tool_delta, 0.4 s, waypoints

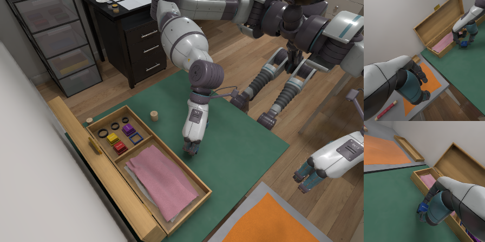R 59 625 387, 0 100 0, -38 0 -93, 12, tips 21 35 153, 24 80 155, 9 54 87. L 353 521 232, 1 100 0, 86 -1 51, 26, tips 21 -35 153, 30 -81 155, 6 -82 155. Base. Camera 675, 2 78 62, 100 -2 0

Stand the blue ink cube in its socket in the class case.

R437504460501500515488t501512498i501488497m500500493 L501500499t500500500i500499500 B500500500
